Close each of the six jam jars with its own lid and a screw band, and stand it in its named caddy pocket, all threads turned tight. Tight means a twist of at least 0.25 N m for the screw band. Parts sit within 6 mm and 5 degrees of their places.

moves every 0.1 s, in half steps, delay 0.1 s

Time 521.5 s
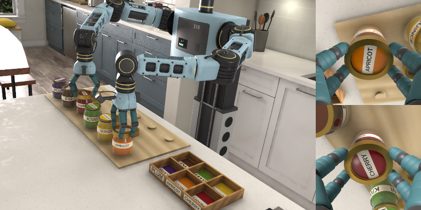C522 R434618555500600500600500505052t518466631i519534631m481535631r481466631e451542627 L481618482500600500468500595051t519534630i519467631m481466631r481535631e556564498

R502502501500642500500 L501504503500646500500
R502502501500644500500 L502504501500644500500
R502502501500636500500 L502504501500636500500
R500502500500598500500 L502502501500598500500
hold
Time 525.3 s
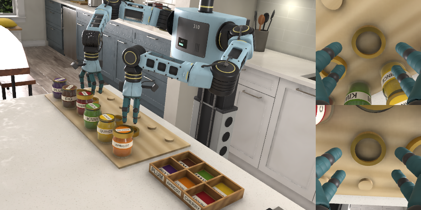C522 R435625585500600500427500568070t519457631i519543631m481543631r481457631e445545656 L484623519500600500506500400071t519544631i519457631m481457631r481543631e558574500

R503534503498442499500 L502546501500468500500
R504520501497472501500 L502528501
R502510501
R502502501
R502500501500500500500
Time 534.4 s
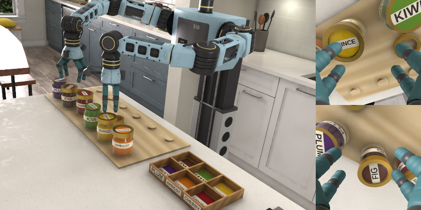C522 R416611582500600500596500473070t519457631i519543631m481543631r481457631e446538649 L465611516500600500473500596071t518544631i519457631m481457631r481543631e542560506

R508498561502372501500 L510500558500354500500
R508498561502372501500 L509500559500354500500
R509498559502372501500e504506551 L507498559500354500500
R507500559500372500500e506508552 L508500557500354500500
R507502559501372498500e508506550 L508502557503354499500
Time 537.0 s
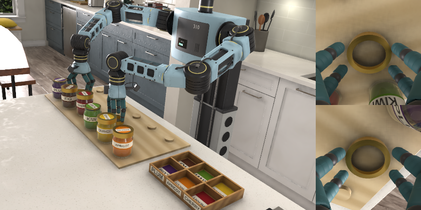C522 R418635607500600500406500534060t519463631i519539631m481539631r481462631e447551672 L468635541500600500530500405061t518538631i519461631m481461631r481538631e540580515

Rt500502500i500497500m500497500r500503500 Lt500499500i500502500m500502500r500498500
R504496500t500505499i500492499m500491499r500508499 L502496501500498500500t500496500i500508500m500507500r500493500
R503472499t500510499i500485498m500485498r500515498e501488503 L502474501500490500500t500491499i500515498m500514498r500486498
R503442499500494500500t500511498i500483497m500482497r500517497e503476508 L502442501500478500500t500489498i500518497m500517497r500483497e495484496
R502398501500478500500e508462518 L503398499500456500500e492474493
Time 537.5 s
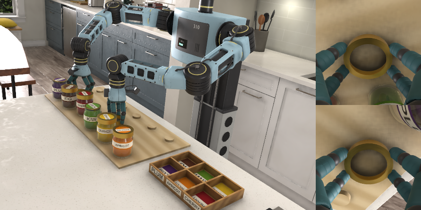C522 R418636607500600500406500534053t519466630i519535631m481535631r481466631e447551671 L468636541500600500532500405054t518534631i519464631m481465631r481535631e540581515

R497370497500454500500m500484497 L500372496500436500500i500516497
R468374472500420500500t499509499i500485498r500515498 L468374472500418500500t500491499
R433400446500392500500m500485498r500514498 L433402446500412500500i500515498m500514498r500485498
R405442424503380499500t500508499i500486498 L403444425500414500500
R394476415500382500500r500513498 L393476417500420500500t500492499i500514498r500486498
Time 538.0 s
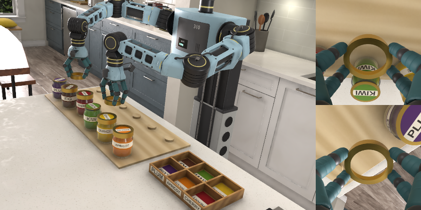C522 R413614604500600499400500495052t519467630i519535631m481535631r481466631e447544671 L463614538500600500570500429053t519534630i519465631m481465631r481534631e535573515

R419494434500410500500 L418494436499440502500
R457498462499448502500 L456498464
L490496487497486503500m500513498
hold
hold
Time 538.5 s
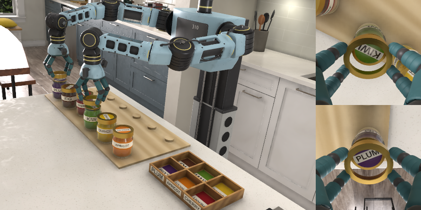C522 R398611592501600500419501441052t519466630i519535631m481535631r481466631e445546652 L448611526501600500592500461053t519534630i519465631m481465631r481534631e525563527

R503500499499500502500 L503500499499500502500
hold
hold
R504516501 L506518500
R506532500 L507534498
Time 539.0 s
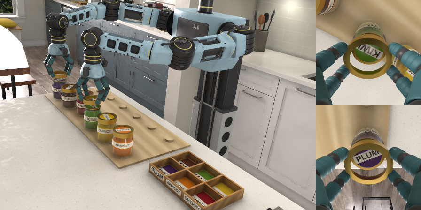C522 R398611592500600500419500441052t519466630i519535631m481535631r481466631e445546652 L447611526500600500592500461053t519534630i519465631m481465631r481534631e525563527

R506540500 L507540498
R504532500500508500500 L505532498500508500500
R504518500500546500500e500502489 L504520500500546500500
R504508500500592500500e500498489 L504508501500592500500
R504502500500626500500e502492490 L504502501500626500500
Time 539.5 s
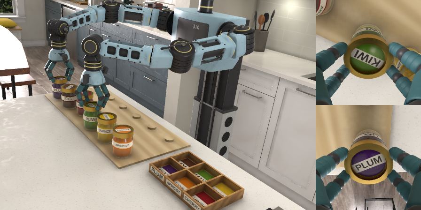C522 R398618592500600500415500447052t519466630i519535631m481535631r481466631e445548652 L448618526500600500589500455053t519534630i519465631m481465631r481534631e525566527

R504502500500640500500 L504502501500640500500
R504502500500642500500 L504502501500642500500
R504502500500644500500 L504502500500644500500
R503502499500644500500 L504502501500644500500
R503502499500644500500 L504502501500644500500
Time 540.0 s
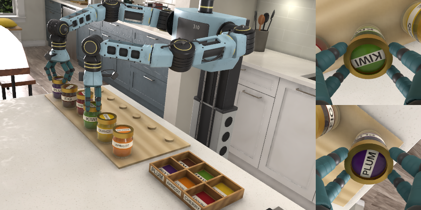C522 R398618592500600500408500539052t519467630i519535631m481535631r481466631e445546651 L448618526500600500514500401053t519534630i519465631m481466631r481534631e525565527

R503502499500644500500 L504502501500644500500
R503502499500644500500e502494490 L504502501500644500500
R503502499500644500500 L504502501500644500500
R503502499500644500500 L504502501500644500500
R503502499500644500500 L504502500500644500500
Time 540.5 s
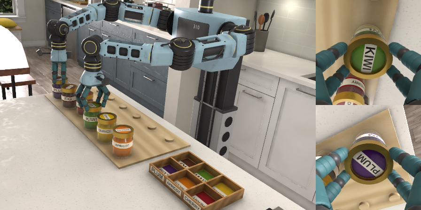C522 R398618592500600500488500599052t519466630i519535631m481535631r481466631e445545650 L448618526500600500421500439053t519534630i519465631m481466631r481534631e525563527

R503502499500644500500 L504502500500644500500
R503502499500644500500e503490488 L504502500500644500500t499492499i501513498m501512498r501487498
R503502499500644500500 L504502500500644500500
R503502499500644500500 L504502500500644500500
R503502499500644500500e500502494 L504502500500644500500
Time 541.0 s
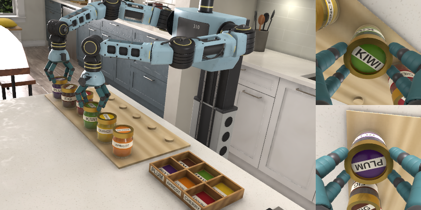C522 R398618592500600500580500560052t519466630i519535631m481535631r481466631e445543649 L448618526500600500407500538053t519534631i519465631m481466631r481534631e525562527

R502502501500644500500 L506502500500644500500
R502502501500644500500 L506502500500644500500
R502502501500644500500 L504502500500644500500i501514498m501513498r501487498
R504502501500644500500e498508495 L504502500500644500500
R504502501500644500500 L504502500500644500500
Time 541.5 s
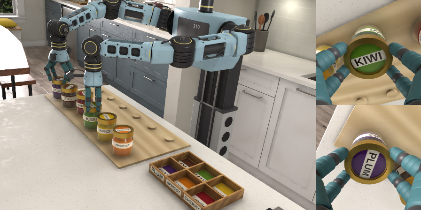C522 R398618592500600500587500451052t519466630i519535631m481535631r481466631e445542649 L448618526500600500497500600053t519534630i519465631m481466631r481534631e525561526

R504502501500644500500 L504502500500644500500i501514498m501512498r501487498
R504502501500642500500 L504502500500644500500
R504502501500636500500 L505502498500636500500i501513498m501512498r501487498
R504502501501596498500 L504502500500598500500i501514498m501513498r501487498
R502502501501552498500
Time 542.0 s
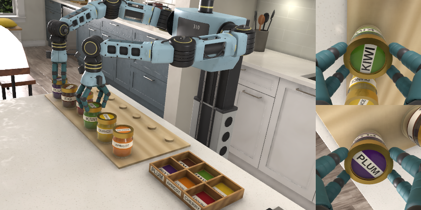C522 R398619592499600500504500400052t519467630i519535631m481535631r481466631e445542649 L448618526500600500584500555053t519534630i519465631m481465631r481534631e525561525

R502502501500518500500 L504502500i501514498m501513498r501487498
L504502500500504500500i501514498m501513498r501487498
Li501514498m501513498r501487498
R502502501500500500500 Li501514498m501513498r501487498
Rt500504499i500493499m500493499r500507499 Lt500496499i501507499m501506499r501493499
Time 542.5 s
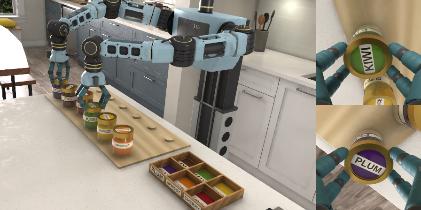C522 R398619592500600500490500401052t519466630i519535631m481535631r481466631e445542649 L448618526500600500591500542053t519534630i519465631m481465631r481534631e525561526

R502504501t500501500i500499500m500501500r500501500 L504504500t500499500i500499500m500499500r500500501
Rt500498500i500502500m500502500r500498500 Lt500502500i500498500m500498500r500502500
R502500501t500496500i500504500m500504500r500496500 L503502499t500504500i500496500m500496500r500504500
R502490501t500489500i500510500m500510500r500489500 L503494499t500509500i500493500m500493500r500508499
R504470501t500487500i500513500m500511500r500488500 L504484500t500509500i500493500r500508500
R504450489483504489500t499491500i500508500m500508500r500491500 L506474500500484500500t500505500i500497500m500496500r500505500
R505436465452514468500m500503500 L508464501500454500500
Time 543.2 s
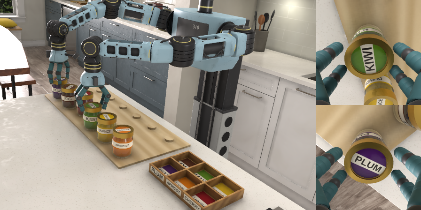C522 R398618592500600500490500401072t519456631i519544631m481544631r481457631e445542649 L448618526500600500591500542069t519542631i519457631m481458631r481541631e525560525

R503432443420520452500 L511460500500422500500t500499501
R502436428398522443500t500500501 L518458498500398500500e508492484
R506446425385520442500 L526464495500384500500e519502473
R513458430379522446500 L538472491500378500500
R521470446378526450500 L546484488500376500500
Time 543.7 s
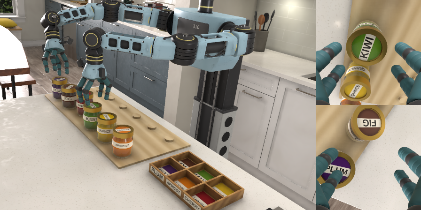C522 R399604577529576442469450419079t518452631i519548631m481547631r481452631e444553657 L450610525500600500549500587070t519543631i519457631m481457631r481543631e528559520

R528480468378534454500 L550494487500376500500
R528486494381546458500 L551500490501374498500
R522492521388562458500 L551504490503374499500
R515502549403576458500 L551504490503374499500
R508516574422586457500 L552504488500376500500
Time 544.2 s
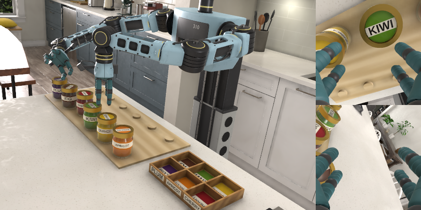C522 R404598571521505402437424483079t519452631i519548631m481547631r481452631e449571671 L459609523500600500469500595070t519543631i519457631m481457631r481543631e535561512

R511538592444592452500e579564600 L553504486501376498500
R518564602464596443500e580546592 L551504486501376498500
R533592601480596430500 L548504487501374498500
R550618591494592416500 L548504487500374500500
R558630570497586404500 L549504489500376500500
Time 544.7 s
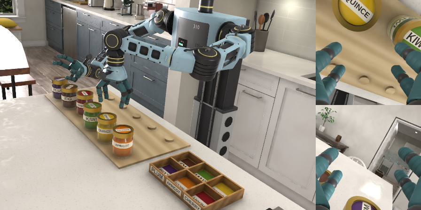C522 R405605589452471417430456556079t519452631i519548631m481547631r481452631e465584692 L469610521500600500406500534070t519543631i519457631m481457631r481543631e544565506

R557624546493578396500e549554502 L547504489500380500500
R545598522492560411500 L540504490501402498500
R531560508495536442500 L524502492501440498500
hold
hold
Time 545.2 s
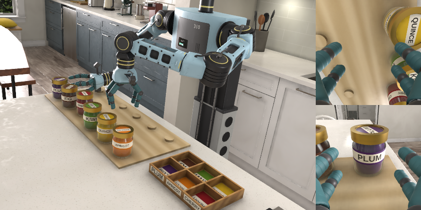C522 R413628599413513453453499588079t519452631i519548631m481547631r481452631e475593695 L477611518499600500409499458070t519543631i519457631m481457631r481543631e551568501

hold
hold
R477498487
R454500475
R436502466
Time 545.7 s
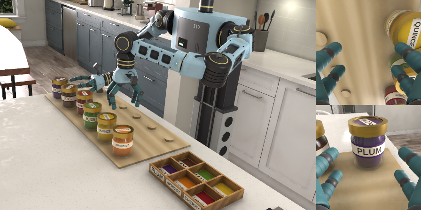C522 R413630599412516455455500589079t519452631i519548631m481547631r481452631e475594694 L477611518500600500410500456070t519543631i519457631m481457631r481543631e551568501

R436504466
R449504471 L502500501
R465502480
hold
R495500496
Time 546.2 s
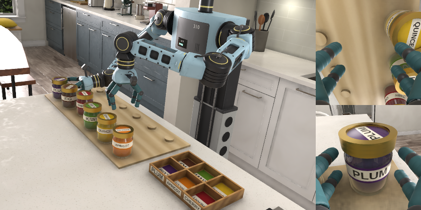C522 R400631592412516455455500589079t519452631i519548631m481547631r481452631e472598686 L477611518500600500410500456070t519543631i519457631m481457631r481543631e551568501

hold
hold
hold
Rt500511500i500488500m500488500r500512500 L501498503
R502498501 L500498506
Rt500510499i500488500m500488500r500512500 L500496511
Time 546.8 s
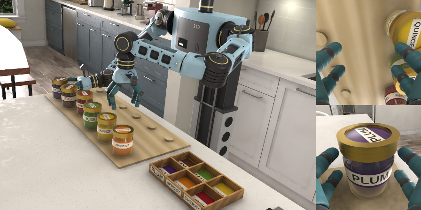C522 R400631592412516455455500589068t519458632i519543631m481542631r481457631e472598686 L477611518500600500410500456070t519543631i519457631m481457631r481543631e551568502

Rt500501500i500497500m500497500r500503500 L499496513
Rt500508499i500484498m500485498r500515498 L499496514
R506496502t500517497i500472494m500472494r500528494 L496496516
R517490511t500522495i500466491m500466491r500534491 L495496517
R535484525t500521496i500467492r500533492 L495496519
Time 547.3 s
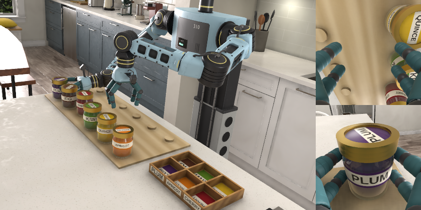C522 R400631592412516455455500589060t519462631i519538631m481538631r481462631e472598686 L476610521500600500410500456070t519543631i519457631m481457631r481543631e550568502

R562484546501500503500t500520496 L496494520
R587488558 L498494523
R612492542499494502500 L497494525
R625494510499486502500 L493494528
R622496464499480502500e515508506 L493494528
